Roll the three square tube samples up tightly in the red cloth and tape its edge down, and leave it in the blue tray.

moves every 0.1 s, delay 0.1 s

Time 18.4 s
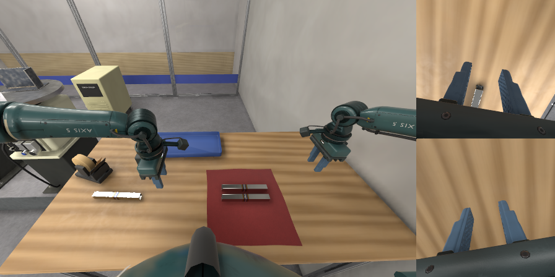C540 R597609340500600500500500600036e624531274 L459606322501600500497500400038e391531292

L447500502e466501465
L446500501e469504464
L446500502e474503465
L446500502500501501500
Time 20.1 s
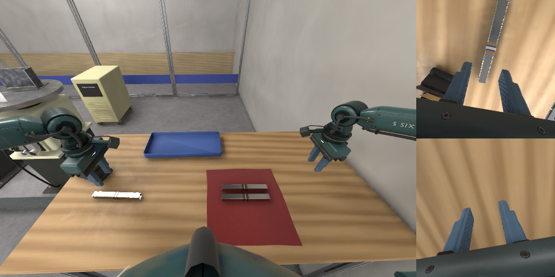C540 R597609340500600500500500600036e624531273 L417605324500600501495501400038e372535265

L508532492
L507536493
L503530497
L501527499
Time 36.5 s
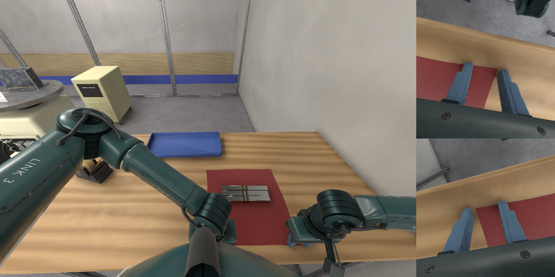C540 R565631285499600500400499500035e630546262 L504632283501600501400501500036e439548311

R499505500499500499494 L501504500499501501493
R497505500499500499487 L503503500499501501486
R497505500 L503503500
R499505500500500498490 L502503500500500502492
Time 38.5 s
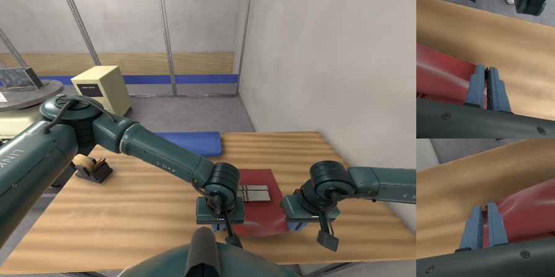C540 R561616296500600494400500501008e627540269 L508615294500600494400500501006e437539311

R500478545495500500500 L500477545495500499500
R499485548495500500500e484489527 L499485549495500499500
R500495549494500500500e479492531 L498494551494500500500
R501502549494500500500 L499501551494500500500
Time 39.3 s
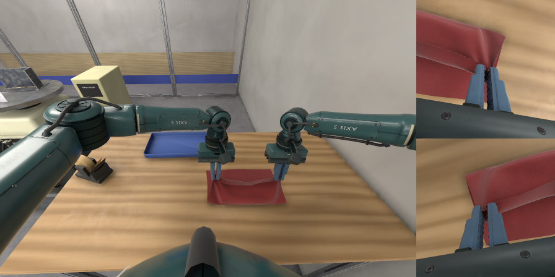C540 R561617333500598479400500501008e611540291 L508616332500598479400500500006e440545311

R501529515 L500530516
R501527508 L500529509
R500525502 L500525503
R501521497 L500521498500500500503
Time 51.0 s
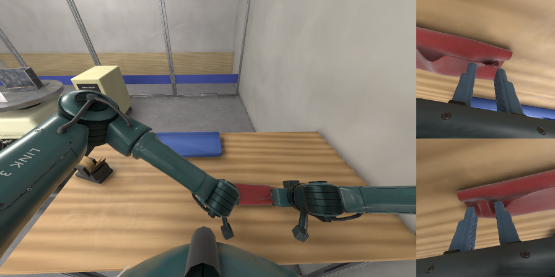C540 R560624318500587550400500500026e626547270 L508624318500586550400500500026e445539311

R501499499499500500510 L499498499498500500510
R504488496492500500500 L495484495491500500500
R508477494485501500500 L488469492483500500500
R517476501483500500500 L476463496481500499500
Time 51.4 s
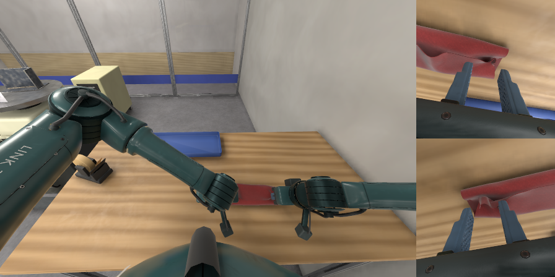C540 R562618316500593538400500501036e627543268 L505616316500593536400500500036e439534311

R528482511485500500500 L465465503483500499500
R535485518486500500500 L459465507484500499500
R537486520486500500500 L458465508485501500500
R538486520486500500500 L457466508485501500500
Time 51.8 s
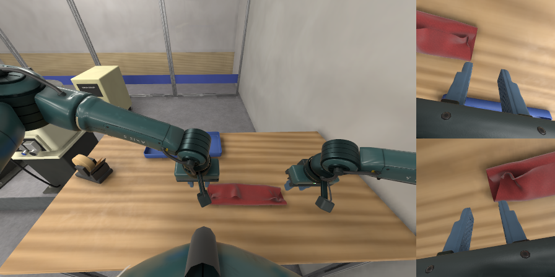C540 R577611323500598519400500500036e630539263 L488602319501599515400500502036e418526306

R538487520487500500500 L455469509485500500500
R538486520487500500500e496490508 L453474511488500500500
R535487518488500500500e494491513 L451481512492501500500
R522491512492500500500 L448489514
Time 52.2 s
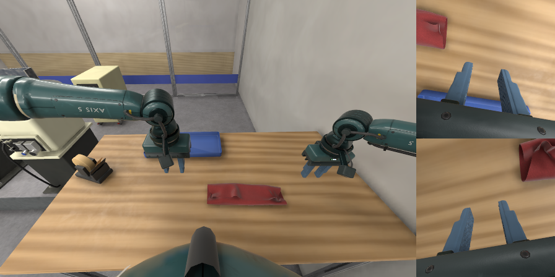C540 R590606331500600503400500500036e628536266 L471592324501600501400501502036e400524297

R508497504 L446494515e468501475
R501500500 L446497515e470502474
L446497515500501501500e473504475
L445498516e476506476
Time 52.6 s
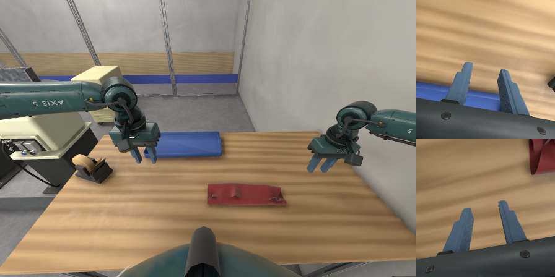C540 R592605332499600500400499500036e628536267 L449590330501600500400501503036e387525286

L445498516e479506477
L445497516500501500500e482506479
L446497515e485505481
L446498515
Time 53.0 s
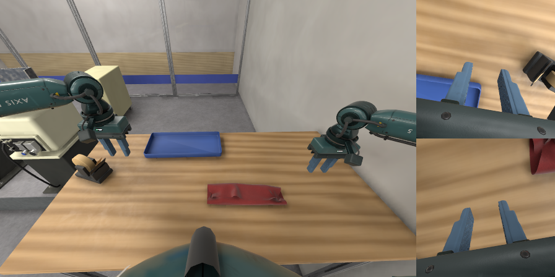C540 R592605332500600500400500500036e628536267 L426589337501600500400501504036e379527277

L446498516
L446497516500501501500
L450498514
L467498509
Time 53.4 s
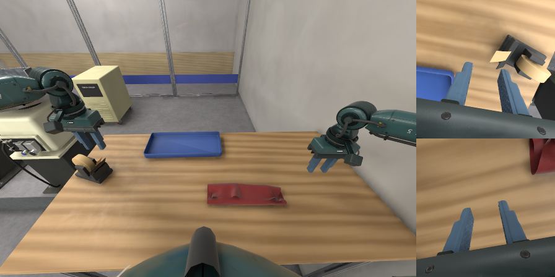C540 R592605332500600500400500500036e628536267 L402588344501600500400501505036e377529273

hold
hold
L501500500
L501503500
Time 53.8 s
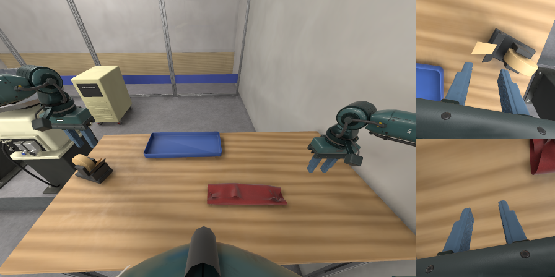C540 R592605332500600500400500500036e628536267 L400588345500600500400500505036e376530273

L506520495500503500500
L510537491500506500500e497509497
L508541492500505500500e498508498
L504531497
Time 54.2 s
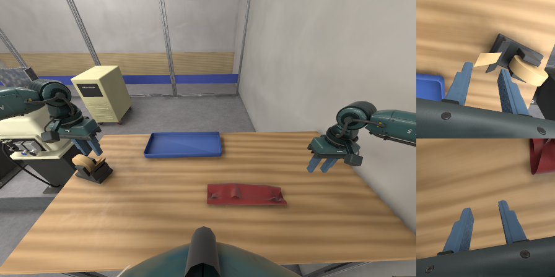C540 R592605332500600500400500500036e628536267 L403601342500600500401500511036e376532273

L501517499
L500506500
hold
L500499500500500500464
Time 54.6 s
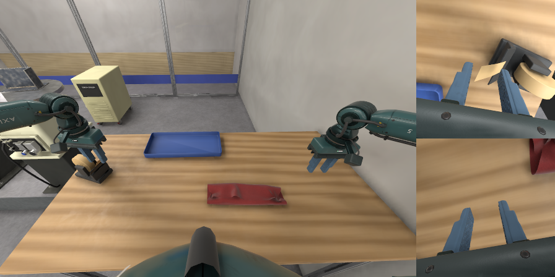C540 R592605332500600500400500500036e628536267 L404604342500600500401500511036e376534273

hold
hold
hold
hold
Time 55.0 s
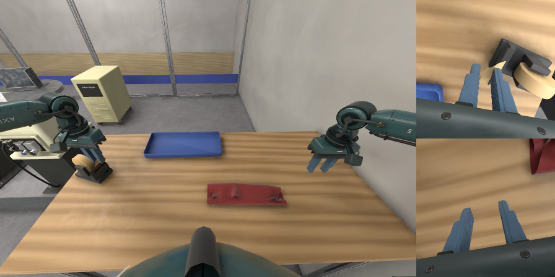C540 R592605332500600500400500500036e628536267 L404604342500600500401500511007e376534273

hold
hold
hold
L491495503
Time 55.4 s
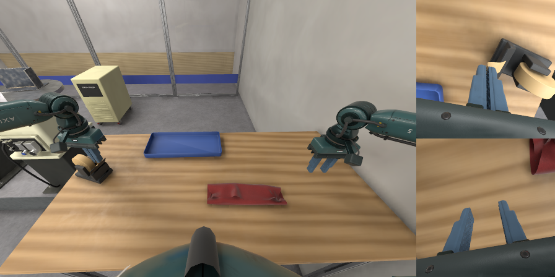C540 R592605332500600500400500500036e628536267 L404604342500600500401500511002e376534273

L483489505
L480483506
L482478505
L488470504
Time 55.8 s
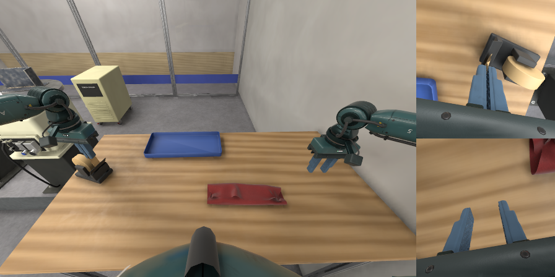C540 R592605332500600500400500500036e628536267 L396598344500600500401500511002e376532272

L498468501500499500500
L519478497500494500500
L539490494500488500500
L551499493500484500500
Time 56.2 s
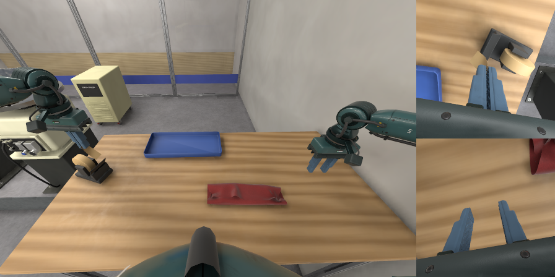C540 R592605332500600500400500500036e628536267 L403588343500600500400500503002e376530272

L555503493500482500500e510492514
L556505493499482500500
L556505493500482499500
L556505492500482499500
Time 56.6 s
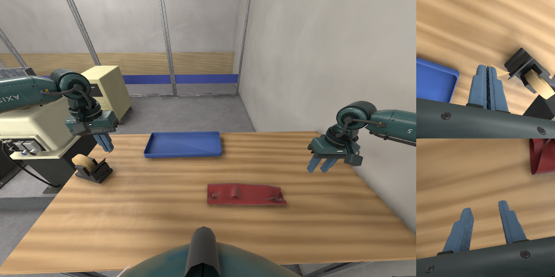C540 R592605332500600500400500500036e628536267 L429590340500600500403500474002e381527279

L555505492500481499500
L555505493500481499500e524493525
L556505493500482499500
L556504493500482500500
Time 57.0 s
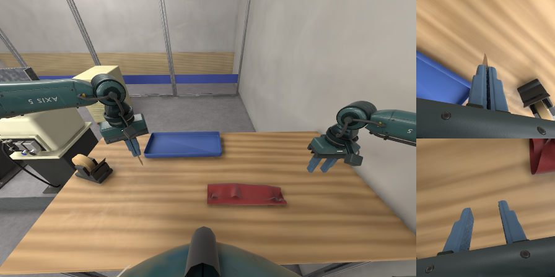C540 R592605332500600500400500500036e628536267 L452592336500600500413500450002e391525289

L556505493500482500500
L556505493500481499500
L555505493500481499500e538496523
L556505493500481499500e541494521
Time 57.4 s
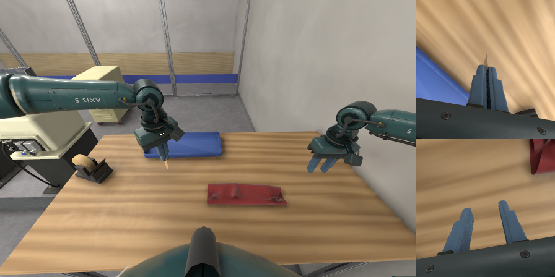C540 R592605332500600500400500500036e628536267 L475594333500600500430500429002e406523300

L556504493500482500500
L555504493500482500500
L555505493501482499500
L555505492501482499500
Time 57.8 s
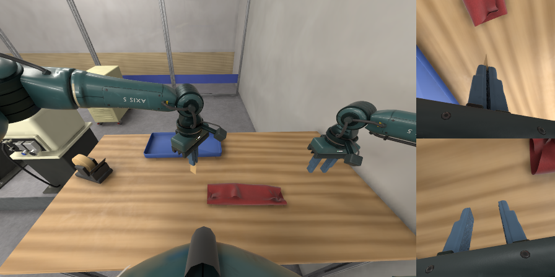C540 R592605332500600500400500500036e628536267 L498596329500600500450500413002e425523307

L555506491501482499500
L552509486502482499500
L547512480503482499500e543500501
L543516473505482499500
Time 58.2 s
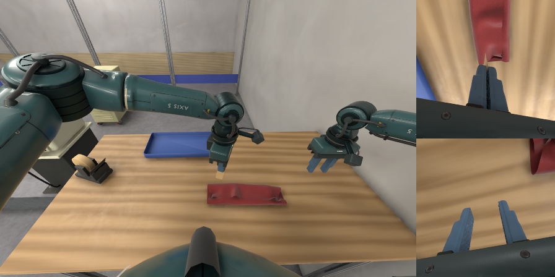C540 R592605332500600500400500500036e628536267 L517600323500600502471502404002e445524309

L540518468506482498500
L538520466507483498500
L536519468506484498500
L523512480504489499500
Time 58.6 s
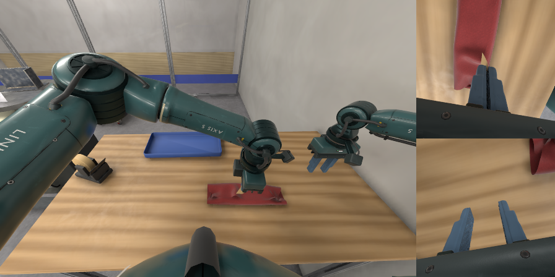C540 R592605332500600500400500500036e628536267 L534608308500599512498512401002e462524307

L509504493
L500500500
hold
hold
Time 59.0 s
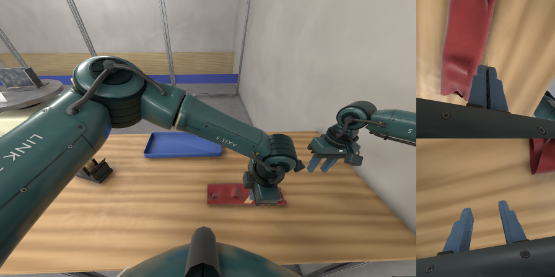C540 R592605332500600500400500500036e628536267 L535609307500599512500512401002e465525306

hold
hold
hold
L502511500500502500500
L504522500500503501500
